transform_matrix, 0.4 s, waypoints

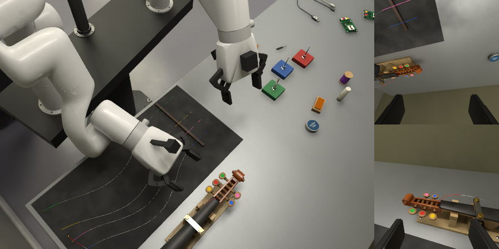R 656 -359 125, 94 8 -33, 8 -100 0, 89. L 668 -127 234, 45 -21 -87, 42 91 0, 89. Camera 768 -605 890, -22 42 -88, 83 55 5
right matrix: 0.327 0.080 0.942 0.656 0.025 -0.997 0.076 -0.359 0.945 -0.001 -0.328 0.125; gripper: 0.089
left matrix: -0.785 0.420 0.454 0.668 0.365 0.907 -0.208 -0.127 -0.500 0.003 -0.866 0.234; gripper: 0.089

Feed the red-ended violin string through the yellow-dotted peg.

right matrix: 0.326 0.087 0.941 0.621 0.027 -0.996 0.083 -0.362 0.945 -0.002 -0.327 0.134
left matrix: -0.785 0.420 0.455 0.668 0.365 0.908 -0.208 -0.127 -0.500 0.003 -0.866 0.234
